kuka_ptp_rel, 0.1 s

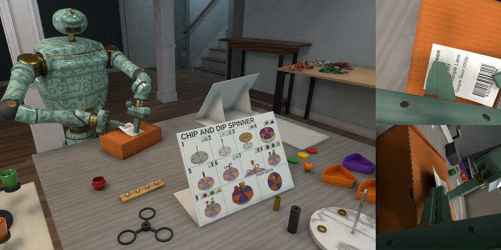R joints 68 43 -99 116 -24 -42 30, 512 -34 101, 71 66 -24, 30 3 96, 0. L joints 80 1 -66 52 101 -101 -13, 605 -22 95, 1 -26 -96, -100 -1 -1, 0. Torso joints 273. Base. Camera 1543 -772 617, -58 71 -39, 78 63 -1

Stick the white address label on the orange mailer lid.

R: GRIP(0.0)
L: GRIP(0.3)
